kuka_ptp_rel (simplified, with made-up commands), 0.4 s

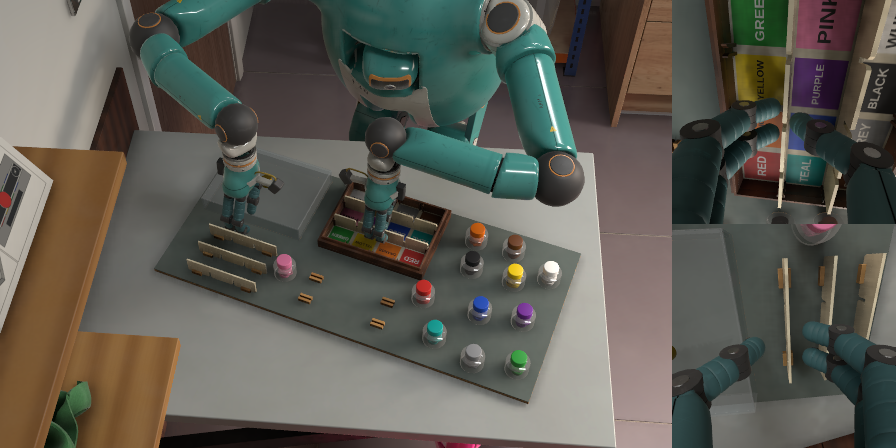R joints 103 50 -67 95 86 -93 64, 536 -93 93, 7 0 -100, 100 7 7, 29, tips 0 -24 145, 12 22 146, -12 22 146. L joints 87 58 -59 125 -103 96 -94, 423 132 47, 10 1 -100, -99 -6 -10, 7, tips 0 13 145, 12 -11 147, -12 -11 147. Torso joints 407. Base. Camera 1479 630 1577, -53 -30 -79, -45 89 -3

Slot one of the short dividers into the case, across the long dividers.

R: PTP_REL {A1 -1.84, A2 -0.05, A3 -0.62, A4 -0.92, A5 -1.61, A6 1.63, A7 -1.33}
R: GRIP(29.5)
L: PTP_REL {A1 5.13, A2 1.44, A3 4.58, A4 -0.10, A5 8.31, A6 4.69, A7 5.60}
L: GRIP(22.4)
L: SET_thumb({thumb_x 0.0, thumb_y 1.8, thumb_z 0.0})
L: SET_index({index_x 0.0, index_y -2.0, index_z -0.1})
L: SET_middle({middle_x 0.0, middle_y -2.0, middle_z -0.1})
